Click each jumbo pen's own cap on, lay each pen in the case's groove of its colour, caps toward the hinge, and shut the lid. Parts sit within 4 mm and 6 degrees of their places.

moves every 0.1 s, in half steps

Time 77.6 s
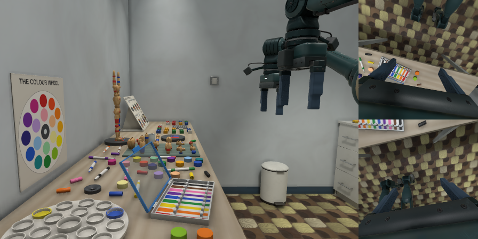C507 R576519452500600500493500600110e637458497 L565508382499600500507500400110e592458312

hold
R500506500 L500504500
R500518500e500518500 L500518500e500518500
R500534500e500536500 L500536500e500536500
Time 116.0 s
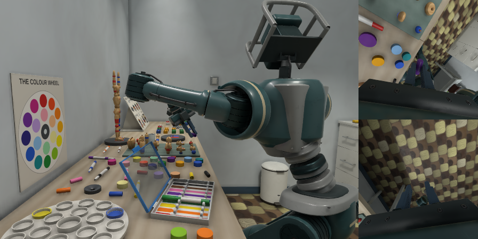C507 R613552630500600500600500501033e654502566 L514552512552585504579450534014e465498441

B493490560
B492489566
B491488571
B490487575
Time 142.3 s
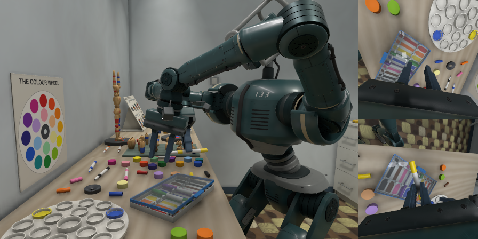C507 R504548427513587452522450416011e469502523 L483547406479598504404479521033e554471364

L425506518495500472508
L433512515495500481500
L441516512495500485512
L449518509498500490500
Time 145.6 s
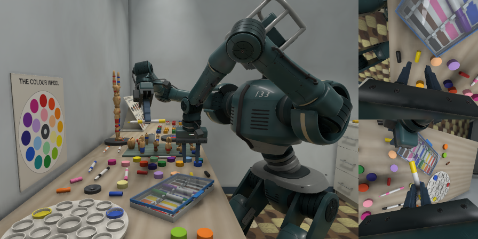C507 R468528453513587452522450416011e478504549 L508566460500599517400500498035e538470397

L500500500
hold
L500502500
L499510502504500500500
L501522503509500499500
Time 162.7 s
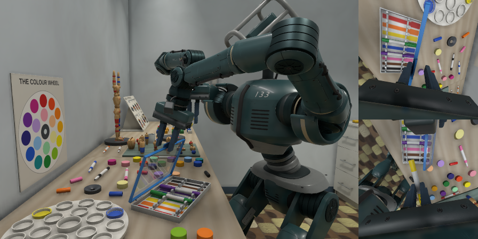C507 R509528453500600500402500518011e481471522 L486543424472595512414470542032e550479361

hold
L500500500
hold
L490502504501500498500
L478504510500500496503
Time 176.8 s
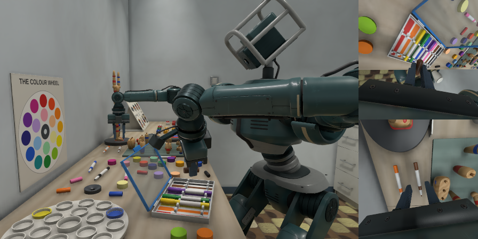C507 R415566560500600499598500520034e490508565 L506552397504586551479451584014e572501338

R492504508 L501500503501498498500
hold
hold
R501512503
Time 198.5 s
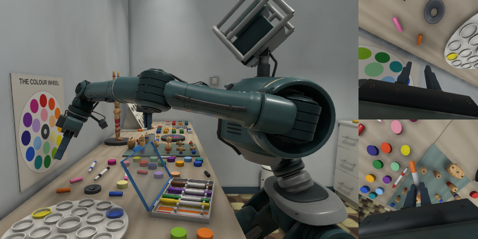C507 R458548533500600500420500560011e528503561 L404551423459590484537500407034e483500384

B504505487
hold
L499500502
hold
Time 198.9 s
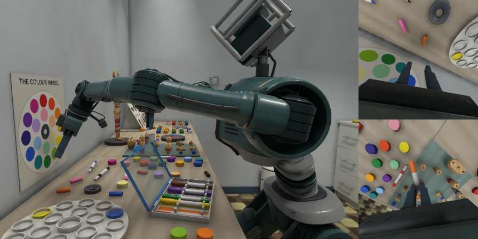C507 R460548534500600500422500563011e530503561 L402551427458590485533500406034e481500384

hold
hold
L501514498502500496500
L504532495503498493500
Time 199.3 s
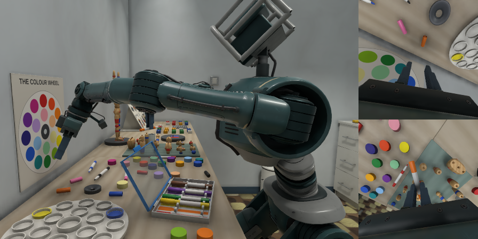C507 R461548534500600500422500563011e530503561 L403553427460590486533500406034e481501385

L507552494505498487500
L508564492506498485500
L507558494504498484500
L504540495503498488500
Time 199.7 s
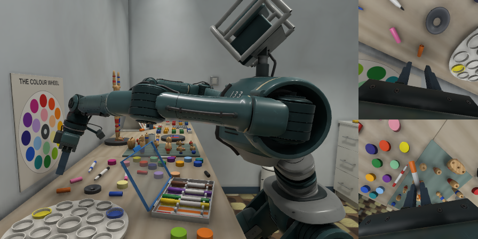C507 R460548534500600500422500563011e530503561 L404563425469594488535500406034e480508385

L503520499
hold
hold
hold
L500510500
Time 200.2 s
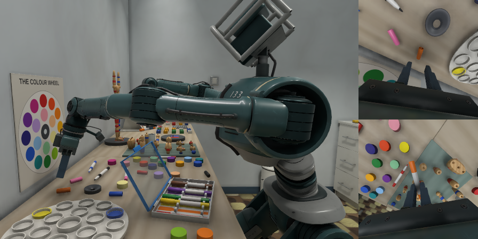C507 R460548534500600500422500563011e530503561 L404566425471595489535500406034e480510386

L501524498
L501540498500502500500
L500548500
L500546500
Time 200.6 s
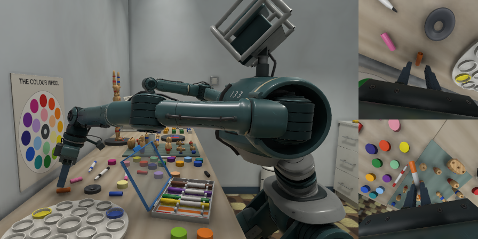C507 R460548534500600500422500563011e530503561 L404575425471595489534500406034e480513386

L500540500
L500526500
L499516502
L499506502
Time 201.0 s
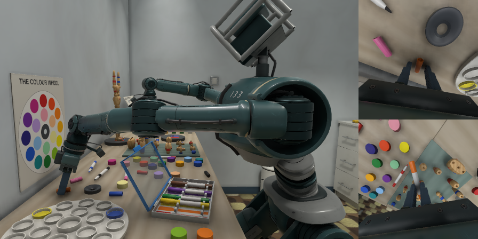C507 R460548534500600500422500563011e530503561 L404580425471595489534500406034e480517387

hold
hold
L501500498500502500466
hold
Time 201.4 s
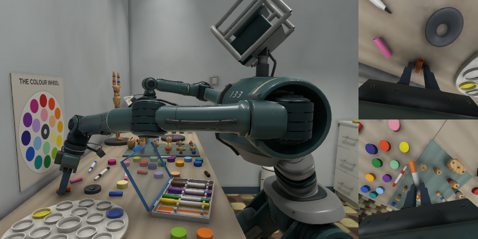C507 R460548534500600500422500563011e530503561 L404580425471595489533500406025e480517387

L500500500500500500500
hold
hold
hold
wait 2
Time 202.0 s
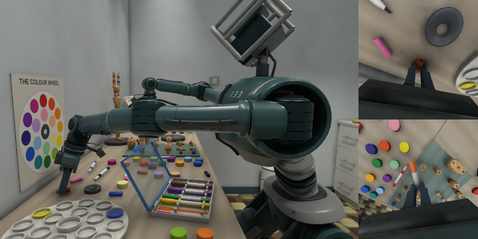C507 R460548534500600500422500563011e530503561 L404580425471595489534500406014e480517387

R503496482497490501500 L500488500
R507490462492478503500 L500472500
R515482433486460507500 L504450500503502499500
R521476409483448510500 L513434505507506499500
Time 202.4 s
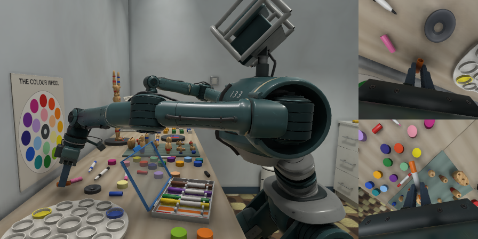C507 R463546524497600493411500545011e530503561 L405572426471595491533501405014e480514385

R524474391481438514500 L529426512513512495500
R525472385480434517500 L547428522518518493500
R525472385480434522500e493488495 L560432528525526491500
R525470385481434525500e490484493 L567434531530530491500
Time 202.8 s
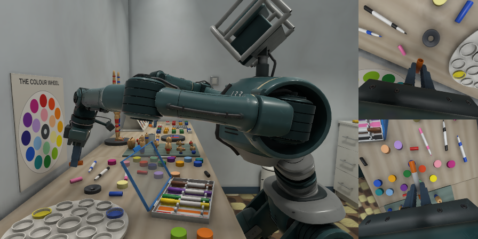C507 R468540500490597477401490499011e529502560 L415557431475596510518514403014e479505372

R526470383483434525500e482482490 L571434532532530492500
R526472383484436528500 L572436535533530494500
R524472382484436532500 L572436535534530497500
R525472385485438535500 L571436532533530499500
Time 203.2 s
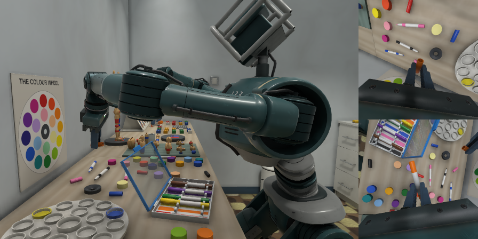C507 R473534474484591460416467457011e524499557 L431543438483591537497537407014e481502357

R524470382486440538500 L572436535534528501500
R523472384487442540500e458476471 L570438534534528501500
R521474387489444541500e455474468 L568440533533526503500
R516478396490450539500e453476463 L563448531531522504500
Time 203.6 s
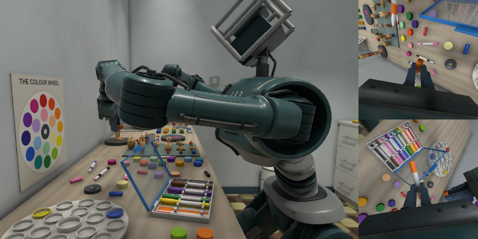C507 R478528450479582446454443432011e515494551 L445530445490579560479557421014e484504347

R505490417491464531500 L553470529524516504500
R493504439493476521500 L539490525516512503500
R486510466497488512500 L525504519
R487512486 L513510510
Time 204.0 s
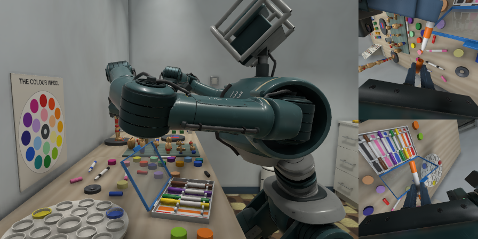C507 R477528439477577440473436428011e507492545 L453528449493573568472564428014e485507344

R491508496 L505508504
hold
hold
hold
L501500498502500501500
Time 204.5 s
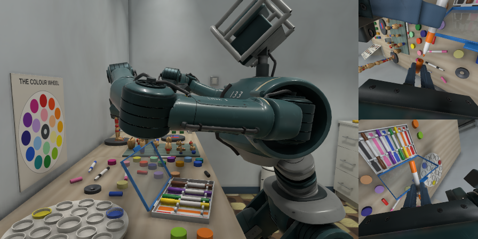C507 R476529439477577440473436428011e506492544 L453529449493573568472564428014e484507345

R497500501 L502502494501500503500
R495500502 L505502493
R490500504 L507500494
R487500505 L510500496
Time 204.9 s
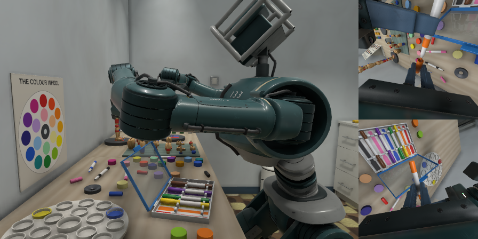C507 R475529439477577440473436428011e506493544 L454529448492573568472564429014e485508343

R487500505 L513500495
R485498505 L516500494
R484498506 L516500494
R484500506 L515500495
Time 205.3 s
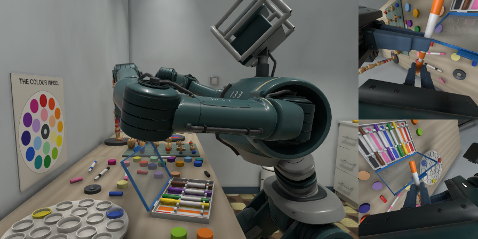C507 R472529440477577440473436428011e506494545 L458529447492572568472564429014e486507341

R484500506 L515500495e505490493
R487500505 L513500495
R482500506 L518500494
R476498510e500496500 L524500495
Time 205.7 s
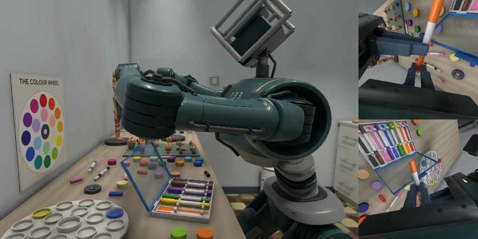C507 R471529440479577439474436428011e506495545 L458529446490572569473564428014e487506339

R473498512e503496503 L528500495
L530502495
R470500514
hold
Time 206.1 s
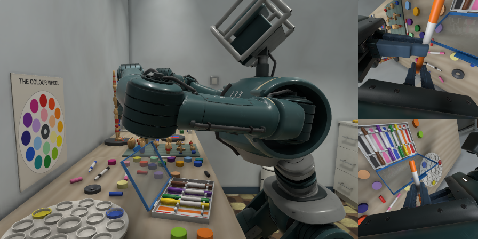C507 R471529440481577439475436427011e506495545 L458529446488571569472564429014e488506338

hold
R478498510 L520502500
R485498509 L513502501
R491498507 L508502501
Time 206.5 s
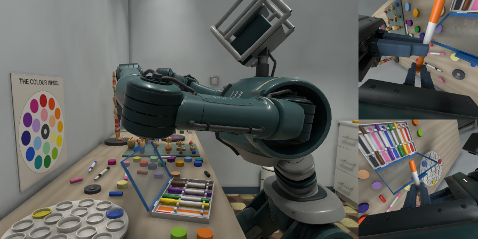C507 R471529441479577439474436428011e506495545 L458529447490572569472564429014e487506339

R495498502 L504502502498504495512
R497498503 L502502501
hold
hold
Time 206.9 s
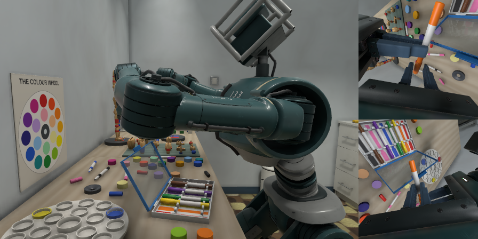C507 R470529441477577440473436428011e506494545 L459529447492573568472564429026e487506340

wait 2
R499502502 L501490492
R500506504 L502480479500498500505
R500508506 L503472462499492493500
R499510508 L505470448496484483504
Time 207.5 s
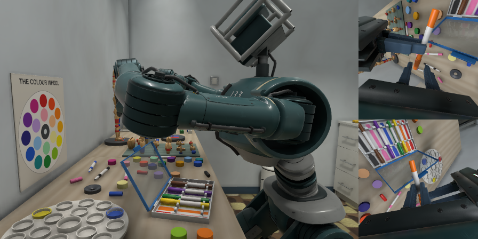C507 R470530442477577440473436428011e507495546 L459526442492573568475564428031e488505337

R499508508 L504480434491468470500
R501504503 L505494426487452460500
R506500492503498497500 L506502424485442454500
R516500477510498498500 L505508422485436453500
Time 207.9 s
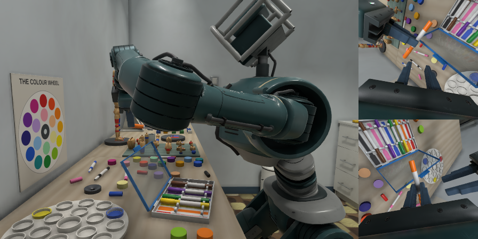C507 R471531442478577441473437428011e507495546 L460523427492580559516560422034e494501329

R533500453521496496500 L505510422485434453500
R547500429531494494500e443428404 L505510422485432454500e533476468
R557500411539492490500e439414368 L505508422483430458500
R564502405541492489500e446420345 L505508422484428461500
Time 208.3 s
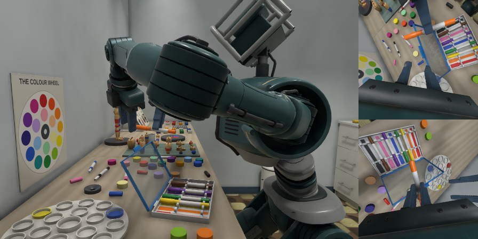C507 R480531428484589457473455415011e496482526 L461525411494588547570538439034e501496322

R565512408540490489500e459442339 L505510422482426464500
R561526413535490489500e472464345 L505510422482424466500
R550554428528492490500e480490368 L506510424482426471500
R539580443523494492500e480512387 L504508428483428473500
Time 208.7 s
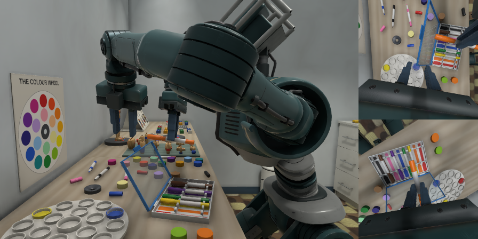C507 R492537410493598482476481405011e489473494 L463527394494594533598511484034e508493317

R533600453518496493500e480532403 L503506441487440479500
R528608460516496494500e484540411 L501504457490456487500
R526608463513496495500e488546415 L501504477494476493500
R523598466513496495500e494546422 L501502492497492497500
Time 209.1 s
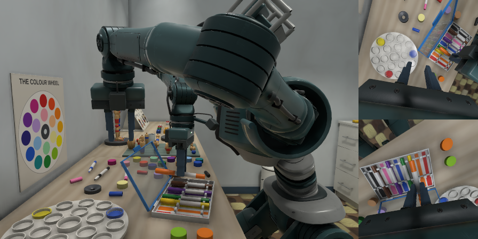C507 R499560401498600495479494402011e486481474 L463528384495597524599501517034e512492314

R519574475510496496500 L501502498498498499500
R511548483505498498500
R506524492
R502508496500500500500
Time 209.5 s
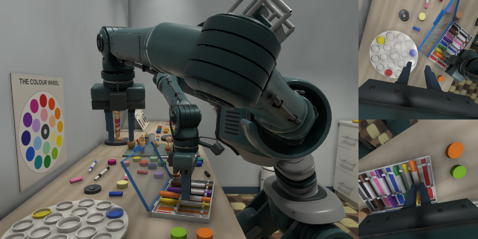C507 R502571397500600500480500402011e486488464 L463529384495597524598500518034e512492314

R500500500
hold
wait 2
R497504501
R493508501
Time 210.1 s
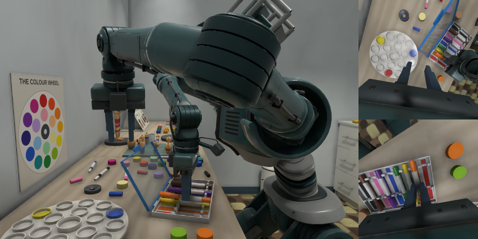C507 R502572397500600500480500402011e486488464 L463529384495597524598500518034e512492314

R491516501501500498500
R493522501
R496524500
R500522500
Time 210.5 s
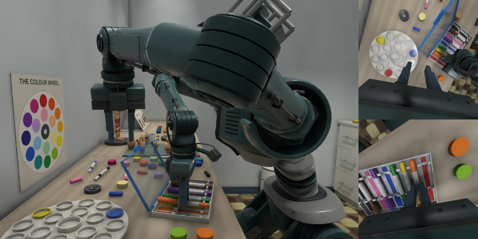C507 R500576397501600500480500402011e485491464 L463529384495597524598500518034e512492314

R501518498
R500512500498500499510
R500504500498500499505
R500500500500500500500
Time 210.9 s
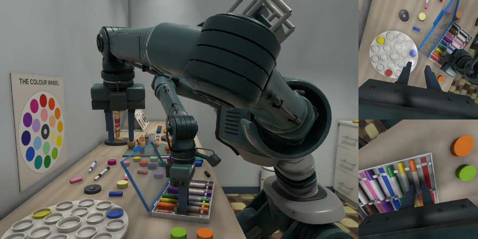C507 R500579397502600499480500402016e484493464 L463529384495597524598500518034e512492314

hold
R500500500
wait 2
R500494500
R500484500
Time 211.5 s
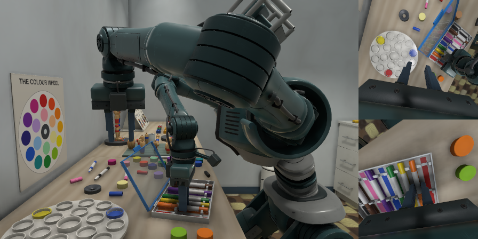C507 R500578397501600500480500402016e484492464 L463529384495597524598500518034e512492314

R497466503500502500500
R489446506500506500504e506468518
R473426512499516502500e507454535
R457412521499528502505e507452546
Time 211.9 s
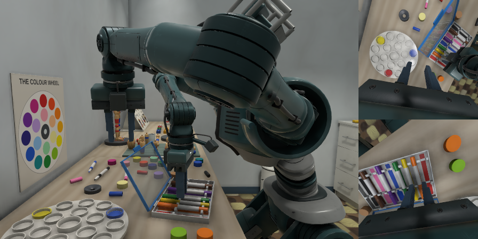C507 R498570398501600500477500403020e485486468 L463529384495597524598500518034e512492314

R441406532499538502500e507456555
R428404537497544501505e511456561
R425402538497548501500
R423404539497548501504
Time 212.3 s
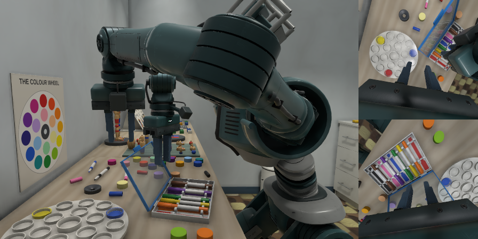C507 R483547405499600497446497416030e487477481 L463529384495597524598500518034e512492314

R419418542497550503500
R411434545497556503500e512476538
R404460548496562500500e508486532
R395480553496568500500e501500529 L500500500
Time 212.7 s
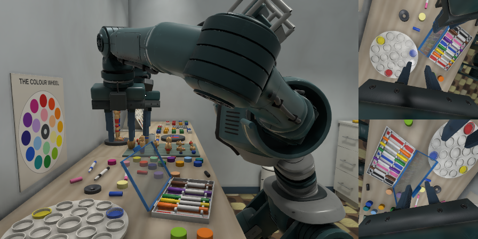C507 R465532415497600495417494444034e489472489 L463528384495597524598500518034e512492314

R386496558494570500500e495510526
R386502558493570501500
R390514555493570501500
R395528553492566499500
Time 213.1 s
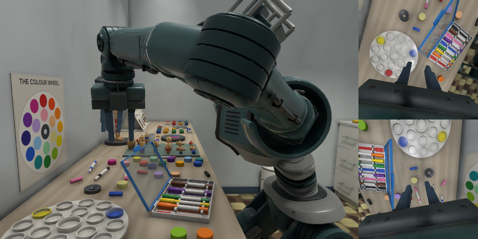C507 R444532426494600492401493487034e487476493 L463528384495597524598500518034e512492314

R403552550492560499500e480538500
R414574544494554500500e480544496
R421586538494550500500e476554494
R421594538492548499500e473564491
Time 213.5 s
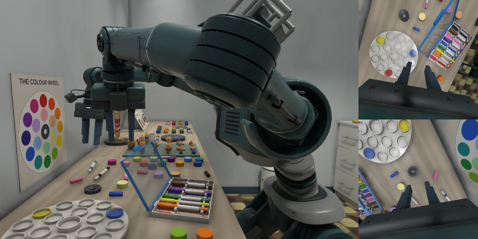C507 R422546438492599489406496535034e483486493 L463528384495597524598500518034e512492314

R425592538492546499500e475566483
R433586535494542498500
R449566524496532498500
R465544516496522500500
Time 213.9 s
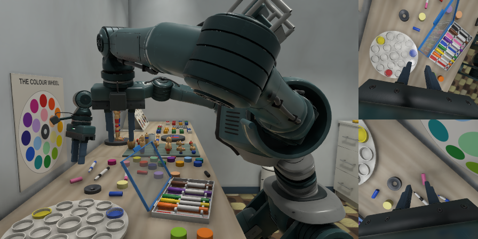C507 R408564445490599488421500561034e478500488 L463529384495597524598500518034e512492314

R482520506
hold
hold
hold
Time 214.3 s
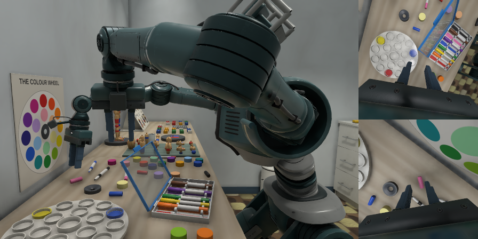C507 R405567446489598487424500565034e478503487 L463529384495597524598500518034e512492314

R499510502497500503500
R497522503493500506500
R495538502490500509500
R495548502486500512500
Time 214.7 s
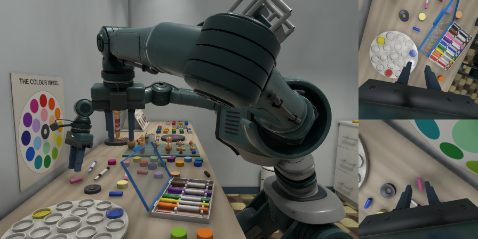C507 R405571446485597483424500565034e478504491 L463529384495597524598500518034e512492314

R497550503489500511500
R497540503492500508500
R498526499
R500516500e499504497
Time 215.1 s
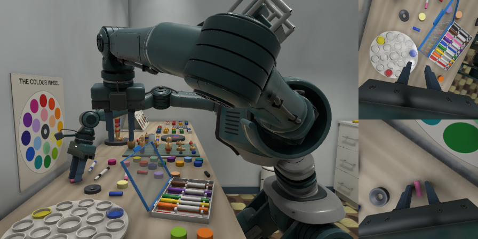C507 R404580447480595477424500565034e478509497 L463529384495597524598500518034e512492314

Re500496496
hold
hold
R500502500500500500466
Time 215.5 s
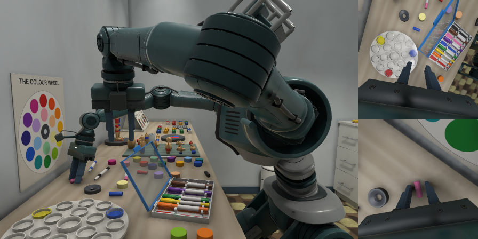C507 R404580447480595477424500565034e478508496 L463529384495597524598500518034e512492314

R500500500
hold
hold
hold
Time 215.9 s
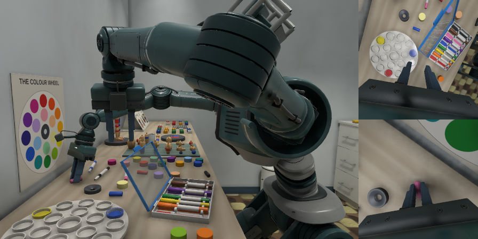C507 R404580447480595477424500565014e478508496 L463529384495597524598500518034e512492314

hold
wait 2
R500486500 L497500518
R502470501 L491500542
R509452504498502499500 L485500576
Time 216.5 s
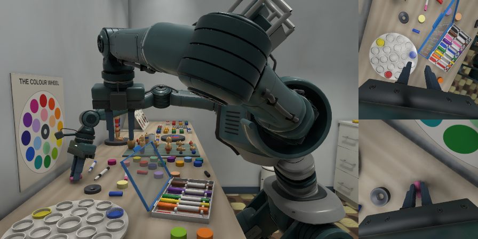C507 R404577447480595477424499565013e478506497 L462529388496597524598500518034e509491316

R524444510494506498500 L481500603
R551450519491512496500e523442564 L476500618
R577466528486518492500 L476500624
R598478535482522490500 L475500626e445478605
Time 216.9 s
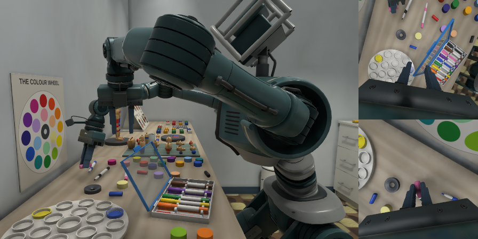C507 R414567451480594472430506571013e483496510 L458529412496597523598500518034e495487334

R608486541481524490500 L474500628e453482611
R617490543481524488500e563480607 L476508624e460492611
R615490542479524487500e569496603 L477522616e466504605
R614488539479524487500e575514601 L480550600e473518590
